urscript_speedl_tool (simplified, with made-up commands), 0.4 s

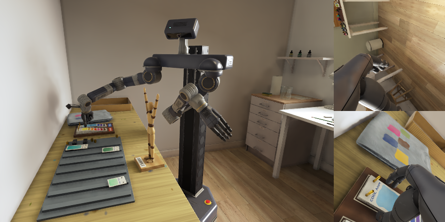R -575 497 1365, -1 100 3, -32 -3 95, 60, tips 15 9 124, 24 84 125, 6 84 125, -10 40 66, -21 39 59. L 256 348 899, 67 65 36, -21 -29 93, 96, tips 15 12 123, 21 -106 124, 4 -106 125, -13 -107 122, -28 -104 102. Base. Camera 533, 0 27 96, 100 -1 0

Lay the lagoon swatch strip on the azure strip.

right: speedl(in_tool([0.001, -0.015, -0.099, 0.00, 0.00, -0.09]), a=5)
right: rq_move(109)
right: set_thumb([0.000, 0.005, 0.000])
right: set_index([0.000, -0.006, 0.000])
right: set_middle([0.000, -0.004, 0.000])
right: set_ring([-0.002, 0.000, 0.000])
right: set_little([-0.001, 0.000, 0.002])
left: speedl(in_tool([0.000, 0.000, 0.000, 0.00, 0.00, 0.00]), a=5)
left: rq_move(0)
left: set_thumb([0.000, 0.000, 0.000])
left: set_index([0.000, 0.000, 0.000])
left: set_middle([0.000, 0.000, 0.000])
left: set_ring([0.000, 0.000, 0.000])
left: set_little([0.000, 0.000, 0.000])
set_base([0.000, 0.000, 0.000])
